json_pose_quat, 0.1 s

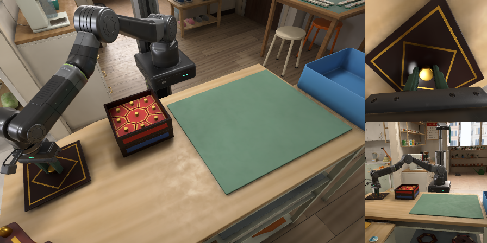R 493 -606 24, 0 0 -100, -45 -89 0, 29. Base. Camera 1037 -361 616, -64 28 -72, 45 89 -6
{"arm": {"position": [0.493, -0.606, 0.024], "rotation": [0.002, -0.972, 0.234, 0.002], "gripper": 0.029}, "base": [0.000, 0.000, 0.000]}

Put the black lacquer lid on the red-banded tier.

{"arm": {"position": [0.493, -0.605, 0.026], "rotation": [-0.001, -0.972, 0.234, 0.001], "gripper": 0.019}}
